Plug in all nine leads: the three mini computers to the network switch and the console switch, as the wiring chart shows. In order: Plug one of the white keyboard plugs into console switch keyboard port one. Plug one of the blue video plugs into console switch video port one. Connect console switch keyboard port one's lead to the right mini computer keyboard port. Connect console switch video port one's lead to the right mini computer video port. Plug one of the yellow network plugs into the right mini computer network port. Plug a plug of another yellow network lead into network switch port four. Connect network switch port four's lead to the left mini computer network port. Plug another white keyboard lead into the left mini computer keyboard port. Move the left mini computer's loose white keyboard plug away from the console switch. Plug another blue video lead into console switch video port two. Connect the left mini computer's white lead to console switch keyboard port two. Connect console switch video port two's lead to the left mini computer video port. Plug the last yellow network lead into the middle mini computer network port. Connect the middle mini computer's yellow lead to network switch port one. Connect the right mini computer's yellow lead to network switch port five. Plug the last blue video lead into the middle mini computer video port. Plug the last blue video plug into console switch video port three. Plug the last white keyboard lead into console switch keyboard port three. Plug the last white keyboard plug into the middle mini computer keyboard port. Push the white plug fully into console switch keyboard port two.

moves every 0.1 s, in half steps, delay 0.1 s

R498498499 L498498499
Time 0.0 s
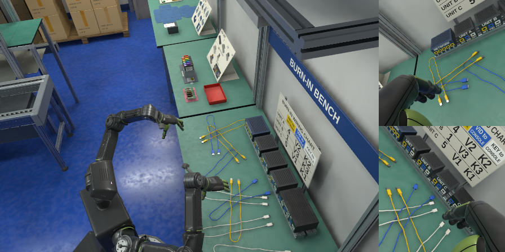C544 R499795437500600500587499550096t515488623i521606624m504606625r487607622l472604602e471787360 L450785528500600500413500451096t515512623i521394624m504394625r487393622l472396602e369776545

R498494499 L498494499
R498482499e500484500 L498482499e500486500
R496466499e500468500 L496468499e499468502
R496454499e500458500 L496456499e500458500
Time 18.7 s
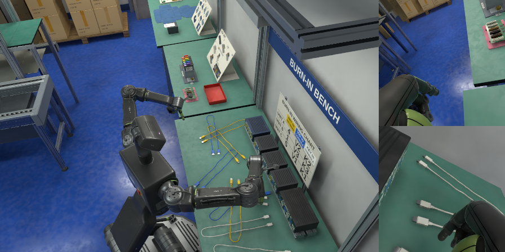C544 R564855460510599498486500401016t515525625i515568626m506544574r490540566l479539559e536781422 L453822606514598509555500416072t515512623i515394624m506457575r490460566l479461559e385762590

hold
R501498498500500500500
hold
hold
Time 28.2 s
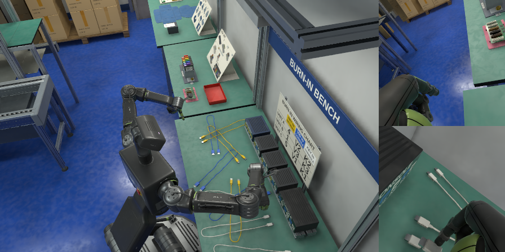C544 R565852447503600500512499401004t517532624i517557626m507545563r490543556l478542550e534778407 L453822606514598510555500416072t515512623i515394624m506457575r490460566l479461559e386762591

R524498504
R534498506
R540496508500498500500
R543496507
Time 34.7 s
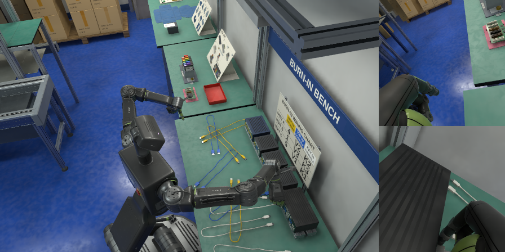C544 R587852452510599499502499400002t513535623i516559626m507545563r490543556l478542551e536781423 L452822606515598510555500416072t515512623i515394624m506457575r490460566l479461559e386762591

hold
hold
R507498499502492501500t510524490i505473488
R506498496500482504500t504509498i502490497
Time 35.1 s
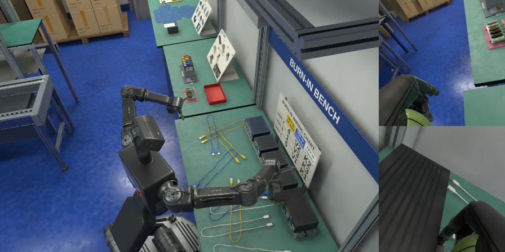C544 R587852452511599499503499400002t513535623i516559626m507545563r490543556l478542551e536781423 L452822606515598509555500416072t515512623i515394624m506457575r490460566l479461559e386762590

R502498494500480506500t500499500i500501500
R500498494500482504500t500497500i499503500
R500498496500488504500t500496499i499505499
R498496495501492503500t502493500i499508499m500499505r500499502l501498502
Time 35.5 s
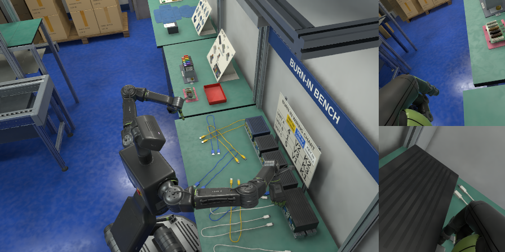C544 R587852452507600500516499401007t512532624i515561626m507545563r490543556l478542551e536780420 L453822607514599509555500416072t515512623i515394624m506457575r490460566l479461559e386762590

R493488495t503493500i500505499m500499504r500498506l500499502
R489478495t502497501m500499508r500499504l501498505
R476460495499502497500t501500501l500500504
R462450502500502494500i500499500m500501504r500498503l500499503
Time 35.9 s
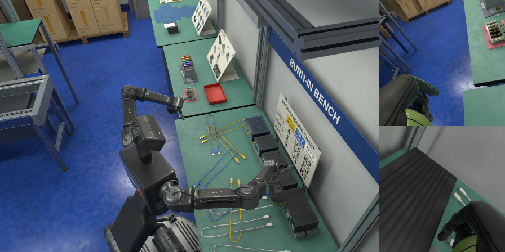C544 R585848451507600500518499402014t515526624i515567625m507543570r490542561l478540556e535777416 L453822606514598510555500416072t515512623i515394624m506457575r490460566l479461559e385762590

R451466536503500488500m500500502r500498504l500500502
R445494570504502484500t500501500m500500502
R450516596505502483500l501500502e504502569
R458530602502502484500m499500502r500501501
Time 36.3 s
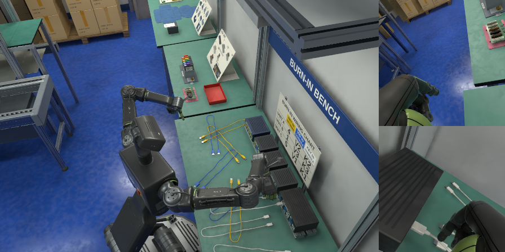C544 R574845465518598503517500401013t515527625i515567625m507543573r490539565l478540558e535775422 L453822606514598510555500416072t515512623i515394624m506457575r490460566l479461559e386762590

R469544580502502484500r500501501
R477556551503500486500l500500501
R487548521504500491500
R496532505502500494500
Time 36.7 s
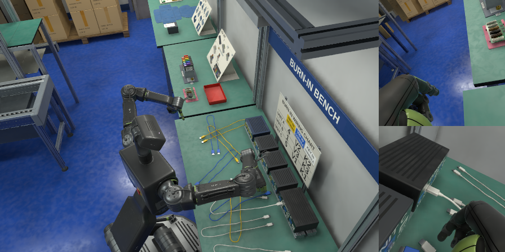C544 R570856478528596504516499401013t515527625i515567625m506543574r490540566l479539559e535781434 L453822607514598509555500416072t515512623i515394624m506457575r490460566l479461559e385762590

R499514497
hold
hold
R507504499502496501500t500497500i500503500
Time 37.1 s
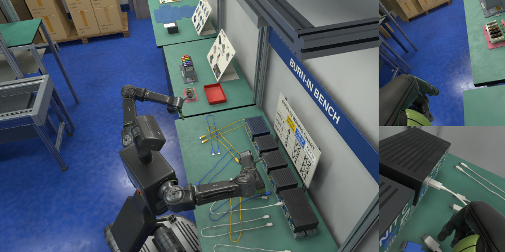C544 R570858478529596504516499401013t515527625i515567625m506543574r490540566l479539559e535782435 L453822606515598509555500416072t515512623i515394624m506457575r490460566l479461559e385762590

R515510500502494501500
R529522499500490500500
R536530502501486498500
R528530501501488498500
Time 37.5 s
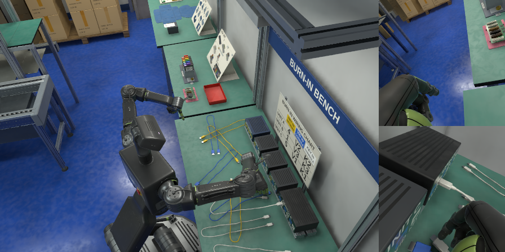C544 R576863478528596507523500403017t515524625i515569625m506543574r490540566l479539559e535785435 L453822606515598509555500416072t515512623i515394624m506457575r490460566l479461559e385762590

R513522499500494500500
R505518498
R501516498
R499512497
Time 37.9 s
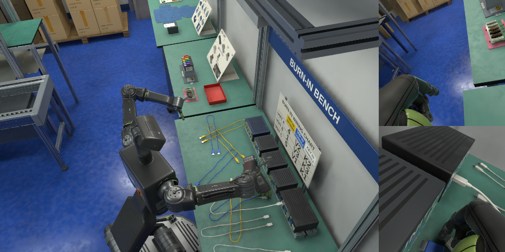C544 R578868479528596507526500403017t515524625i515569625m506543574r490540566l479539559e535788437 L453822606514598509555500416072t515512623i515394624m506457575r490460566l479461559e385762590

R499506497
R499502497
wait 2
Rt500506500i499496500
R499502497
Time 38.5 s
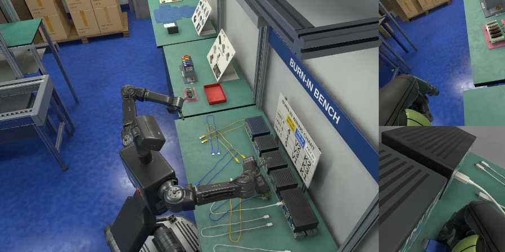C544 R578868479528596508526500403017t515524625i515569625m506543574r490540566l479539559e535788437 L452822606515598509555500416072t515512623i515394624m506457575r490460566l479461559e385762591

Rt500506500i500496500
Rt500507499i500495500
Ri501495500
Rt500506499i501495500
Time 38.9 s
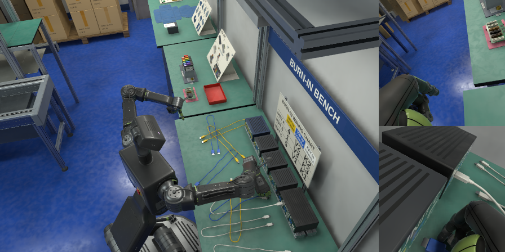C544 R577868479528596508526501403011t515528625i515565625m506543574r490540566l479539559e535788437 L452822607515598509555500416072t515512623i515394624m506457575r490460566l479461559e385762591

Ri500497500
Rt500505499i500495499
Rt501511497i501491497m500500497r500500498l500500498
Rt501516495i502486495r500500497l501500497
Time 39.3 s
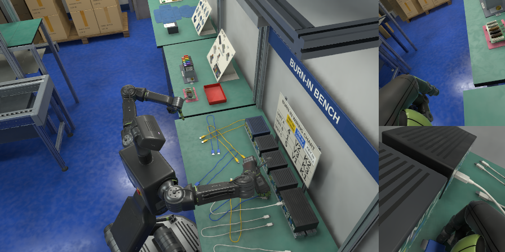C544 R577868479528596508526501403008t515530625i515562626m506543574r490540566l479539559e535788437 L452822606515598509555500416072t515512623i515394624m506457575r490460566l479461559e386762591

Rm501500497
Rm501500497r500500497l501501498
Rm500500497r500500497l500500498
Rm500500497l500500498
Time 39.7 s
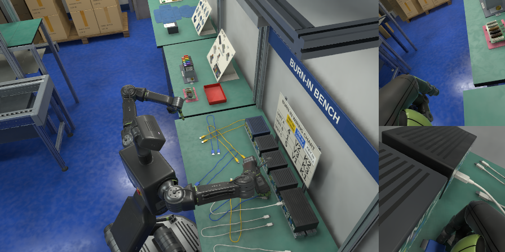C544 R578869479528596508526500403006t516531624i515561625m507543571r490540563l479540556e535788437 L453822606515598509555500416072t515512623i515394624m506457575r490460566l479461559e386762591

R500500496t501518494i503484494m500500497r500500497l500500498
R496496494t502523492i504480492m500500497l500501498
R492488494i504479492m500500497r500501497l500501498
R484474496t501516495i502485495m500500497l500501498
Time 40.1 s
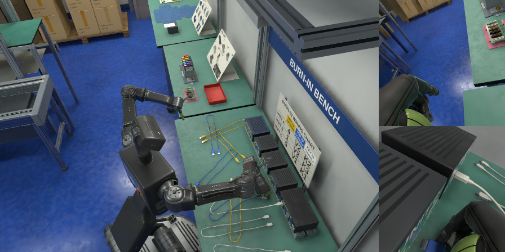C544 R577868478528596508526500403006t516531624i516561625m507544567r491540559l479540554e535788436 L453822606515598509555500416072t515512623i515394624m506457575r490460566l479461559e385762591

R476460495t501510497i499490497m500500497l500501498
R463442491m500501498r499501499
R452430491r499501499
R460442492t502512497i502488496
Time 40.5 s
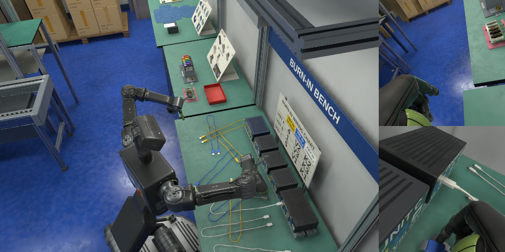C544 R571858477528596508526500403007t515531624i515561626m507544563r490541557l478542551e535780431 L453822606514598509555500416072t515512623i515394624m506457575r490460566l479461559e385762590

R474462494t502514496i502486495r500501499
R488482497t502516495i503484494
Rt501511497i502490497r500501499
hold
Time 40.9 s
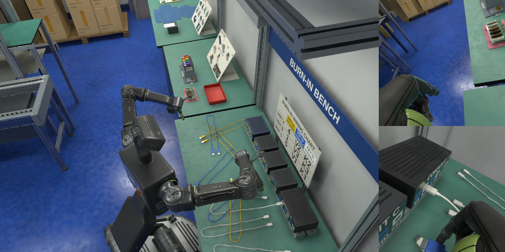C544 R566851477528596508526500403007t516531624i516561625m507545563r490542556l478542551e535777429 L453822606515598509555500416072t515512623i515394624m506457575r490460566l479461559e386762590

R499498497
R498498495
R499496480500502500500
R501492460501506498500
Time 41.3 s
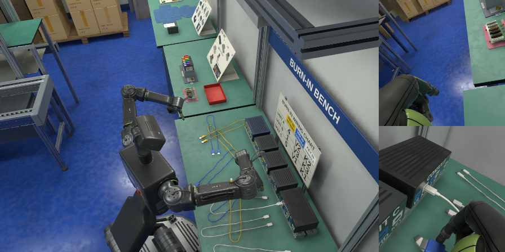C544 R566851476528596507526500403007t516531624i516561625m507545563r490543556l478542551e535777428 L453822606514598509555500416072t515512623i515394624m506457575r490460566l479461559e385762590

R504486426499512497500
R509486404499514497500
R522498425501512498500
R535514458501508498500e499504482
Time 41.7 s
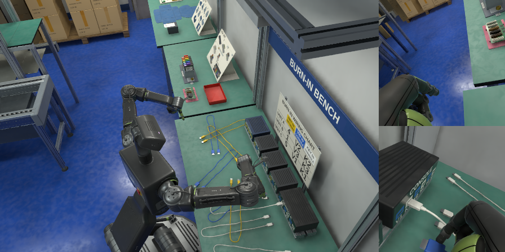C544 R567849463530595505519499402007t516531624i516561625m507545563r490543556l478542551e535776417 L453822606515598509555500416072t515512623i515394624m506457575r490460566l479461559e385762590

R529518486
R519510501498500499500t501513496i501488496
R508504501t501512497i501489497
hold
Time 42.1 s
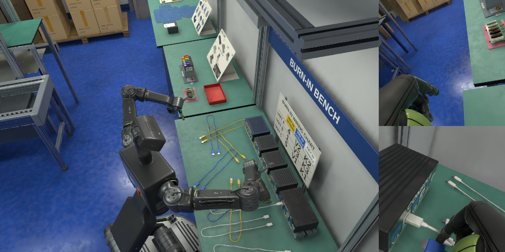C544 R573852457531595504515499401007t516531624i516561625m507545563r490543556l478542551e535777415 L453822606514598509555500416072t515512623i515394624m506457575r490460566l479461559e386762590

hold
Rt501511497i502488496
hold
hold
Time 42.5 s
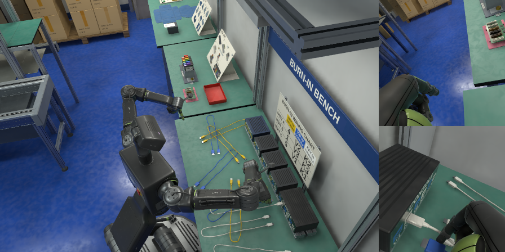C544 R574853457531595504515499401006t516532624i515562626m507545563r490543556l478542551e535777415 L453822606515598510555500416072t515512623i515394624m506457575r490460566l479461559e385762590

hold
R504498500
R512498503
R524498505498500499500
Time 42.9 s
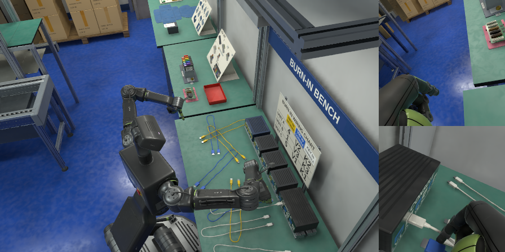C544 R574853458531595504515499401006t516532624i515562626m507545563r490543556l478542551e535777416 L453822606514598509555500416072t515512623i515394624m506457575r490460566l479461559e385762590

R531496508
R529496508497500501500
R522496505
R514498502
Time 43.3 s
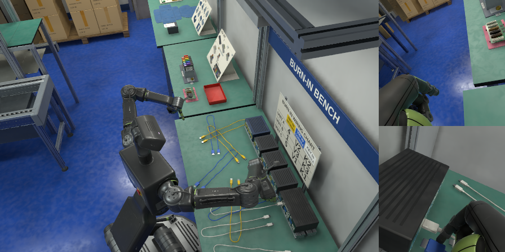C544 R581852459530595502515497401006t516532624i515562626m507545563r490543556l478542551e535778420 L453822606514598509555500416072t515512623i515394624m506457575r490460566l479461559e385762590

R509498499
R507498499
R507498499
R504498500
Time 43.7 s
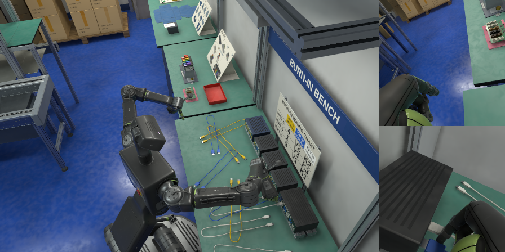C544 R583852460530595502515497401006t515532624i515562626m507545563r490543556l478542551e535778421 L453822606515598510555500416072t515512623i515394624m506457575r490460566l479461559e385762590

R504498500
Rt501513496i502486495
Rt502516495i503483494
Rt503518494i504481493
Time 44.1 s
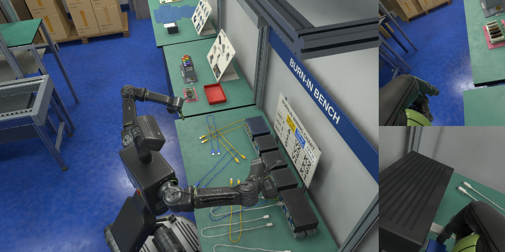C544 R583852460530595502515497401006t514532624i515562625m507545563r490543556l478542551e535778421 L453822606515598509555500416072t515512623i515394624m506457575r490460566l479461559e386762590

Rt504520493i504479492
Rt504526490i504473488
R502498501501500498500t505532486i505467483
Rt505532485i505466482
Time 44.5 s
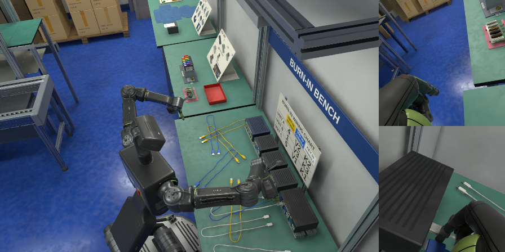C544 R583852459531595502515497401005t515533624i518562626m507545563r490543556l478542551e535779421 L453822606515598509555500416072t515512623i515394624m506457575r490460566l479461559e386762590

R503498503501502498500t506532485
R506498502
R509498504501504498500
R512498503502504496500
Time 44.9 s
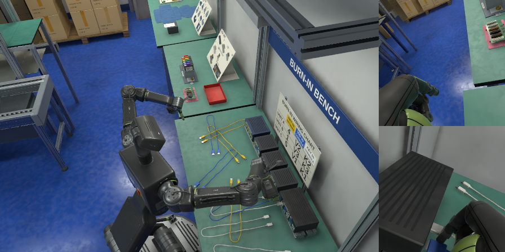C544 R584852460531595501513497401005t513534624i515562625m507545563r490543556l478542551e536779422 L452822606515598509555500416072t515512623i515394624m506457575r490460566l479461559e386762590

R513498505502504496500
R515500506502504496500
R513500505502504496500
R513498505502504496500t510531486i507466483
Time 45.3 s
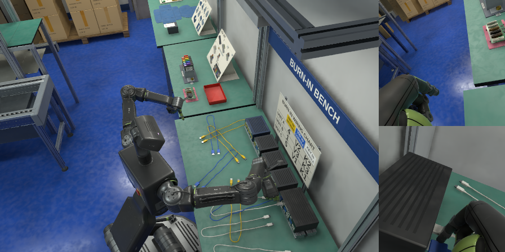C544 R585852460532595500510497401004t511534623i515562625m507545563r490543556l478542551e536780424 L452822606515598510555500416072t515512623i515394624m506457575r490460566l479461559e386762590

R515498506502504496500
R515500506502502496500
R513500505502502496500t508531485
hold
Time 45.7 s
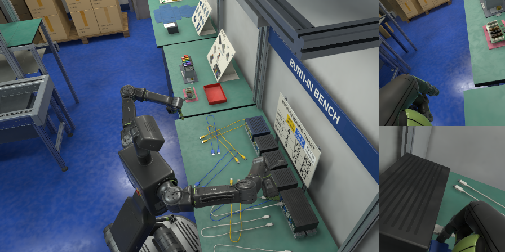C544 R585852460533594499506497400004t511535623i515562626m507545563r490543556l478542551e536780425 L452822606515598510555500416072t515512623i515394624m506457575r490460566l479461559e386762590

R512500503
hold
hold
R506498500502492501500t506524491i505473489
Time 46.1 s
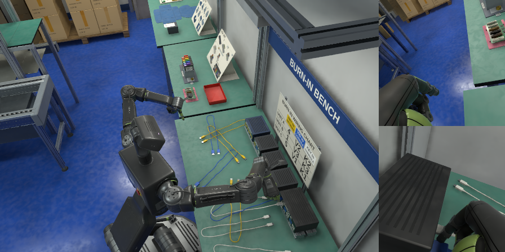C544 R586852461534594499506497400004t510535623i515563626m507545563r490543556l478542551e536780426 L452822606515598509555500416072t515512623i515394624m506457575r490460566l479461559e386762590

R503498499501486503500t502508498i501490498
R502498496501484503500t500499500i500501500
R500498496501486503500t499497500i500503500
R498498495499492502500t499496499i500504499
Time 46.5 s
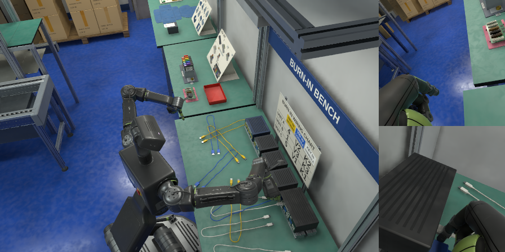C544 R586852461531595502516497401007t510532624i515565626m507545563r490543556l478542551e536779422 L453822607514599509555500416072t515512623i515394624m506457575r490460566l479461559e386762590

R498496495499496502500
R495490496i500504500
R493482495t500499500i499505501
R485468494500502500500
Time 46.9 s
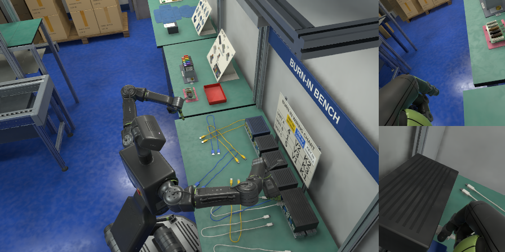C544 R585851460531595503518497402011t510530623i515567625m507545563r490543556l478542551e536778421 L453822606514598509555500416072t515512623i515394624m506457575r490460566l479461559e385762590

R471456497500506504500t501498500i500501500m500500502r500499501l500499501
R449464514502516512500t503498501i500498500m500499506r500497503l500500503
R432482533500526515500t504498502m500498507r500498506l500499503
R427508552500528515500i500498500m500499507l501498506
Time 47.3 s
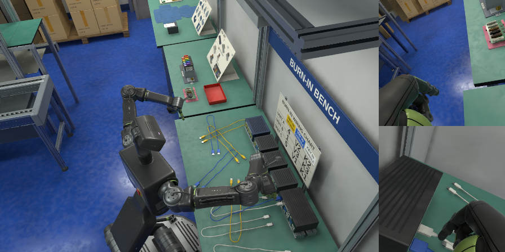C544 R575844463524597500506498400013t512527624i515568626m507543568r490540559l478541553e535775422 L453822606515598510555500416072t515512623i515394624m506457575r490460566l479461559e385762590

R434530560502526516500r500500503
R453548546502524516500t501500500m499501503r500500502l500500503
R472556527503522514500t501500500r500500502l500500502
R488546508503516508500m500500502r500500502
